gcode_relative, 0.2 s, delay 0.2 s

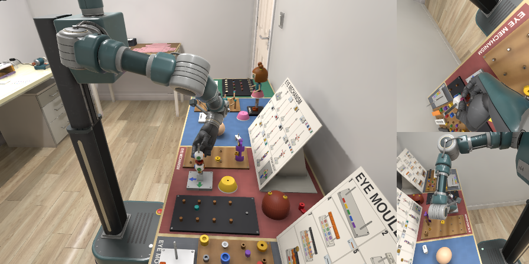R 404 -188 109, 0 -100 0, -50 0 -86, 3, tips 17 34 106, 18 58 109, 6 45 63, -10 42 56, -22 42 52. Base. Camera 473 -872 615, -8 85 -52, 100 8 -4

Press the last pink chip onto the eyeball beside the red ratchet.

G91 G1 X0.3 Y-2.3 Z-0.5 A0.0 B0.0 C0.0 S0.4
